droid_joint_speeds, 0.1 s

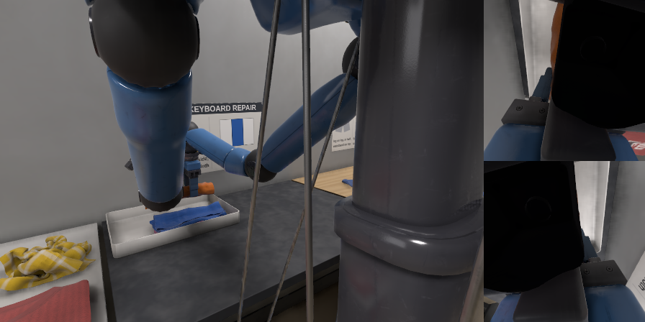R joints -20 42 70 -2 -108 -70, 644 -16 97, 9 -1 -100, 100 -2 9, 48. L joints -12 39 77 -1 -111 -79, 646 99 98, 9 0 -100, -100 1 -9, 46. Torso joints 611. Base. Camera -242 291 388, 84 -51 -20, -52 -85 -4

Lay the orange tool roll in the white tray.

[0.00, 0.01, -0.18, 0.01, 0.08, 0.00, 0.52, 0.01, -0.01, -0.16, 0.02, 0.10, 0.00, 0.51, 0.000, 0.000, 0.000, 0.00]
